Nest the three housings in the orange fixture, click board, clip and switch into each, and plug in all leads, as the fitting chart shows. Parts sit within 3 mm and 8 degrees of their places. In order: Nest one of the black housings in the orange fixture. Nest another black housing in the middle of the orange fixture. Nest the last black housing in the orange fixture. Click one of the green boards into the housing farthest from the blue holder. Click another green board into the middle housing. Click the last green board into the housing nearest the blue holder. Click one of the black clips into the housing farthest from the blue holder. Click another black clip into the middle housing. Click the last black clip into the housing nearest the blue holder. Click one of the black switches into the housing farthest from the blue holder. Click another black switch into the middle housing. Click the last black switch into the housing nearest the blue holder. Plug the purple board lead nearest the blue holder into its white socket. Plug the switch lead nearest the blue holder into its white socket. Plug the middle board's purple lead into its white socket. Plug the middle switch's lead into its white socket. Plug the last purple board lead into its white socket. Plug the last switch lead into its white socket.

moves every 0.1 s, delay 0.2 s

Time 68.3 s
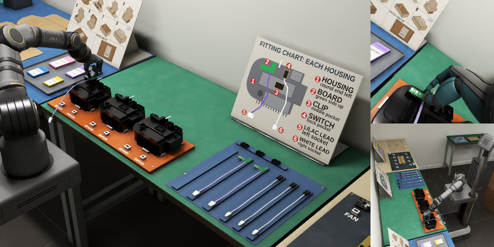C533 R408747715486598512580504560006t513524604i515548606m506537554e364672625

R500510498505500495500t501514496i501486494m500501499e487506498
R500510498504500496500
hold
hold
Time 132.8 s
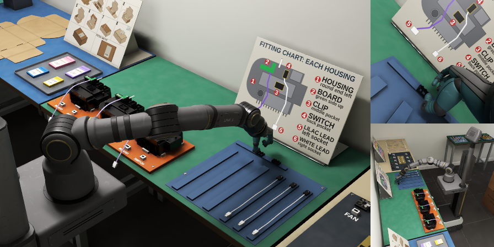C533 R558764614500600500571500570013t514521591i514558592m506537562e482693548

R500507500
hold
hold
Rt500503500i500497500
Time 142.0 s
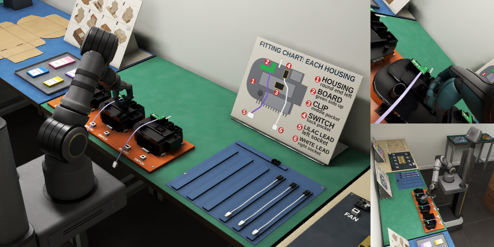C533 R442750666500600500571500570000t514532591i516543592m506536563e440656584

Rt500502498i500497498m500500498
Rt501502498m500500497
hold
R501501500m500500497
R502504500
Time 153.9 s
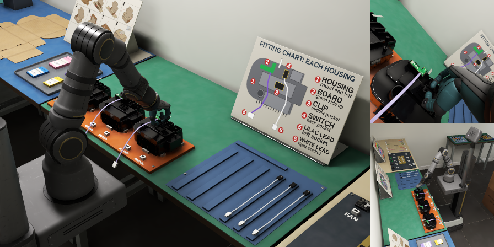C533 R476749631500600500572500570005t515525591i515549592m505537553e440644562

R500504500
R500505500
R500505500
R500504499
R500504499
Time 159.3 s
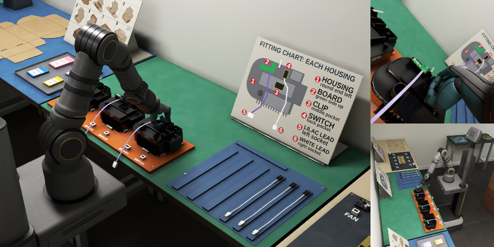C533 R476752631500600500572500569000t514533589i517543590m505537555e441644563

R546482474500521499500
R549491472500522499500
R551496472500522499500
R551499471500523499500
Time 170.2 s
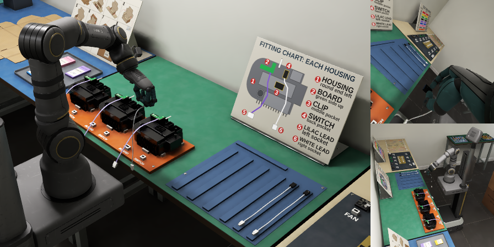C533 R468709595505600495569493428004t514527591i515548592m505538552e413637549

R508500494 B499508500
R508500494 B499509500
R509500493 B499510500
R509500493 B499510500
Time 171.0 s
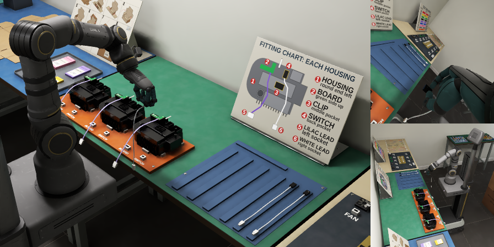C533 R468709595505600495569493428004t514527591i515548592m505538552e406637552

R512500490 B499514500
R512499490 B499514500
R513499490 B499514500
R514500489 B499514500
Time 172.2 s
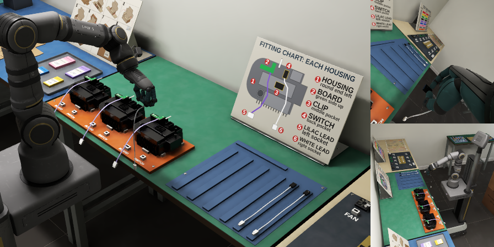C533 R468709595505600495569493428003t514527591i515548592m505538552e393637563

R516500487 B499518500
R516499487 B498518500
R516500486 B498518500
R516500486 B498518500
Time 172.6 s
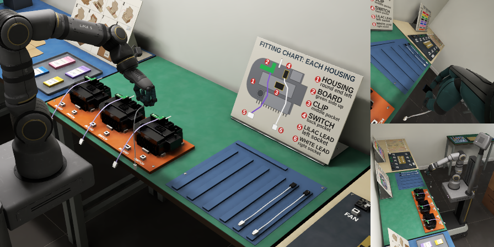C533 R468709595505600495569493428003t514527591i515548592m505538552e389637568

R517500487 B499519500
R517500486 B499519500
R517500487 B499519500
R517500486 B498518500
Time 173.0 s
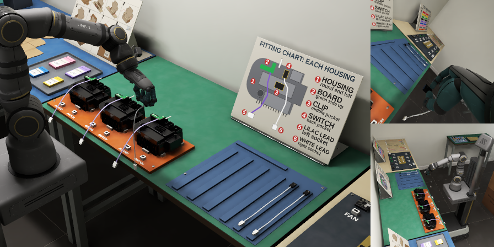C533 R468709595505600495569493428003t514527591i515548592m505538552e385637573

R516500486 B498519500
R516500486 B498519500
R516500486 B499519500
R517500486 B499518500
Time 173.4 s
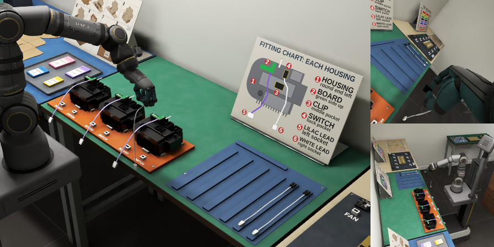C533 R468709595505600495569493428003t514527591i515548592m505538552e382637579

R517500486 B498518500
R516499487 B498518500
R515499487 B498518500
R515500487 B499518499
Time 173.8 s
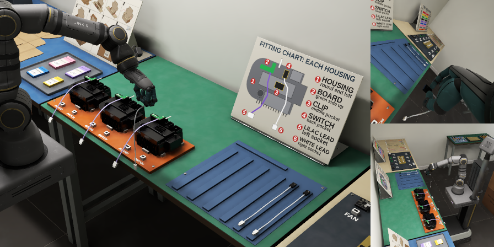C533 R468709595505600495569493428003t514527591i515548592m505538552e379637584

R516500487 B499517499
R515500487 B499517500
R515500487 B498517500
R514500488 B498517500
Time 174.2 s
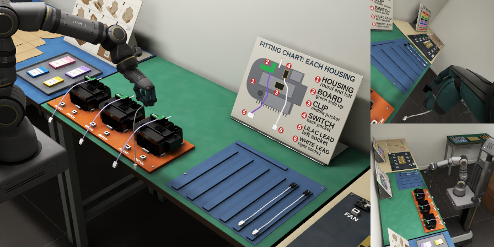C533 R468709595505600495569493428003t514527591i515548592m505538552e377637589

R514500489 B499516500
R514500489 B499515500
R514500489 B499515500
R513500488 B498515500
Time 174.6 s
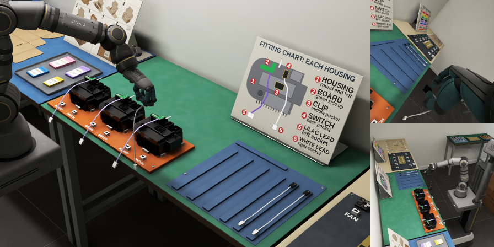C533 R468709595505600495569493428003t514527591i515548592m505538552e375638593

R513500489 B499514500
R512500490 B499513500
R512500491 B499513500
R511500491 B499513500
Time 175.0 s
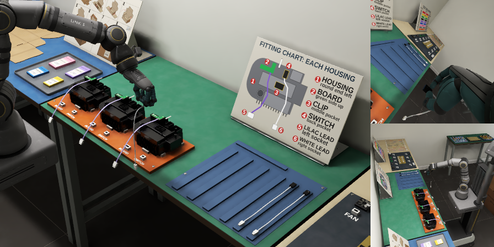C533 R468709595505600495569493428003t514527591i515548592m505538552e374638597

R511500491 B499512500
R511500491 B499511500
R510500492 B499511500
R509499492 B499510500
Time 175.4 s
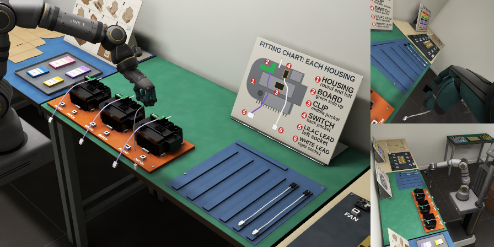C533 R468709595505600495569493428003t514527591i515548592m505538552e373639601

R508499494 B499510500
R508500493 B499509500
R507500494 B499508500
R507500495 B499507500
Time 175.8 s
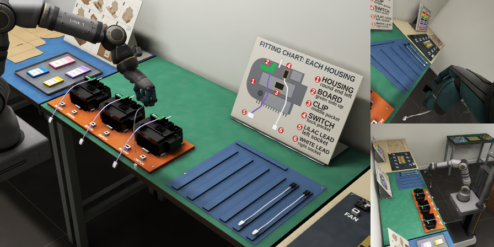C533 R468709595505600495569493428003t514527591i515548592m505538552e372640603

R507500495 B500507500
R506500496 B500506500
R505500496 B500505500
R504500496 B499504500
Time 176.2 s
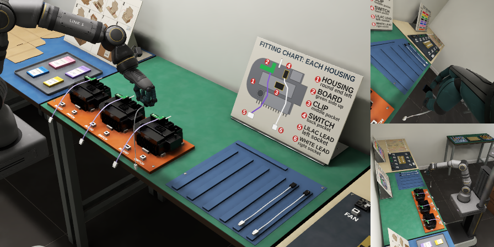C533 R468709595505600495569493428003t514527591i515548592m505538552e372640605

R503500497 B500504500
R503500498 B500503500
B500502500
R502500499t500508496
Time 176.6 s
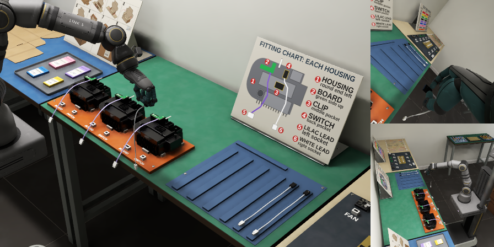C533 R468709595505600495569493428003t514527591i515548592m505538552e371641606

hold
hold
hold
hold
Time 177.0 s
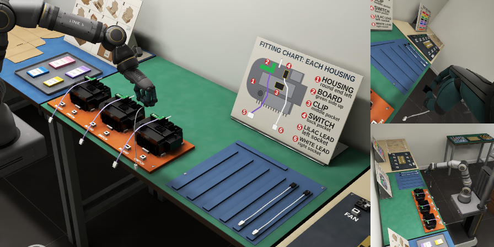C533 R468709595505600495569493428003t514527591i515548592m505538552e371641606

hold
hold
hold
hold
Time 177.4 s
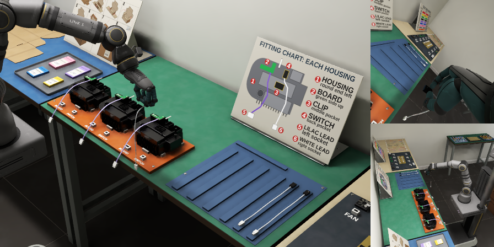C533 R468709595505600495569493428003t513527591i515548592m505538552e371641606

R500500501
R499500502
R497500504
R494500506
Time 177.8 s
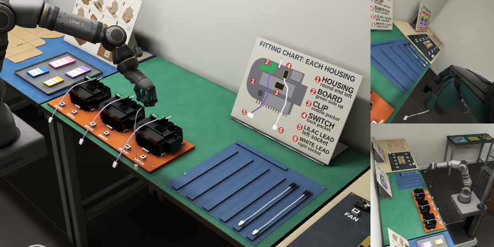C533 R468709595505600495569493428003t513527591i515548592m505538552e371641606

R490500511
R485499515
R480499521
R476500525
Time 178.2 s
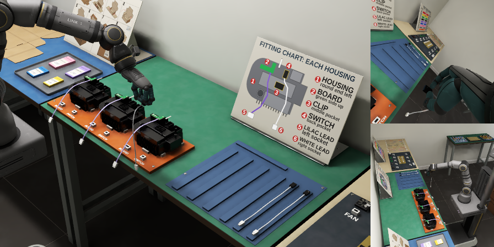C533 R466709598505600495569493428003t513527591i515548592m505538552e370640607

R471501531
R466501535
R462500540
R459500543
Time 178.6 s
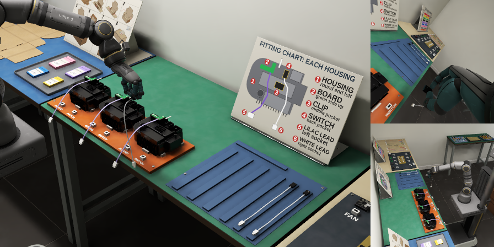C533 R457709607505600495569493428003t513527591i515548592m505538552e363639608

R457500545
R455500546
R455500547
R455500547
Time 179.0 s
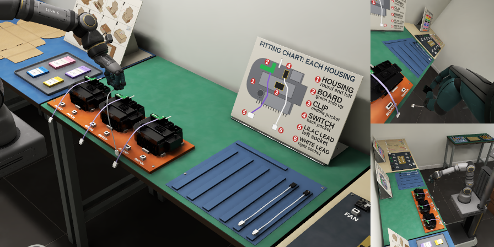C533 R442709623506600495569492428003t513527591i515548592m505538552e355637608

R455500547
R455501547
R455501547
R455501547
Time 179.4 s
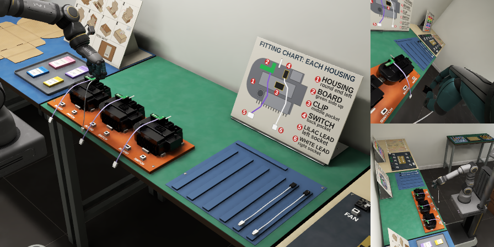C533 R425709639506600495569492428003t513527590i515548592m505538552e350637608

R456500546
R458500544
R461501541
R465505537
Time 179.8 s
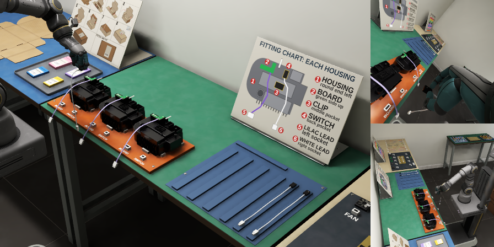C533 R409709656506600495569492428003t513527590i515548592m505538552e350637610

R471519532
R475535527
R481551522
R488558520501499501500
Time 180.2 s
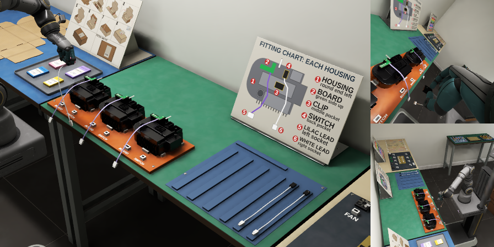C533 R397711668506600495569492428003t513527590i515548592m505538552e355638617

R501556524e533523538
R515548532
R528536540
R537525544
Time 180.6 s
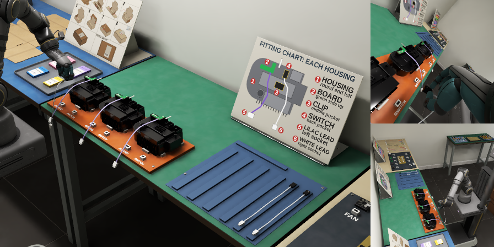C533 R393733677505600495570493429003t513527590i515548592m505538552e365644629

R541517547
R541514547
R537513543
R530512535
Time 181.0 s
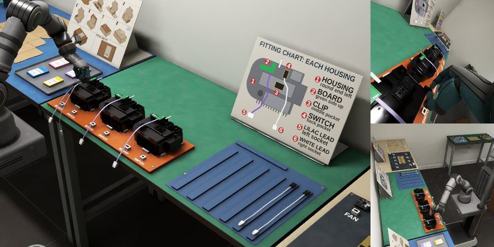C533 R405742693504600494569493428003t513527590i515548592m505538552e375657643

R517512522501500499500
R505511510501501499500
R499507502t502507497
hold
